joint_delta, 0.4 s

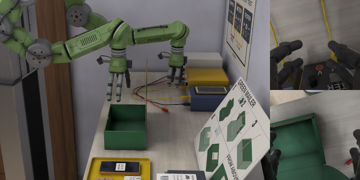R joints -22 -40 79 73 58 -146 -10, 381 -76 138, 0 0 -100, 0 100 0, 126, tips 18 -74 147, 18 74 147, -18 74 147, -18 -74 147. L joints 7 10 41 49 44 -126 -55, 558 261 66, -4 1 -100, 4 100 1, 42, tips 19 29 147, 18 -29 146, -18 -30 147, -18 30 147. Torso joints 812. Base. Camera 788 -1403 719, -23 89 -38, 97 25 0

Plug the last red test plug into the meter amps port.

R500502498500499502499500 L387418535576519475425501t500500499i500500500m500500500r500500500 B500500500
